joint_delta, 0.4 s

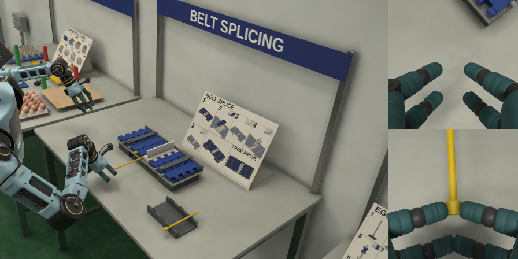R joints 43 16 -74 112 20 -88 147, 428 52 34, 49 20 -85, 38 -92 0, 7, tips 19 -11 108, 19 12 109, -19 6 107, -19 -5 107. L joints 113 121 -104 131 -93 71 -94, 371 430 169, 49 -13 -86, -25 -97 0, 22, tips 18 19 131, 19 -19 131, -19 -20 131, -19 19 131. Torso joints 705. Base. Camera 333 -1264 1003, 28 82 -49, 96 -29 6

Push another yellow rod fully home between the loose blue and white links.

R546435520356533557459493t500505496i500491494m500494496r500506495 L500500500500500500500501i500500500m500500500r500501500 B500500500
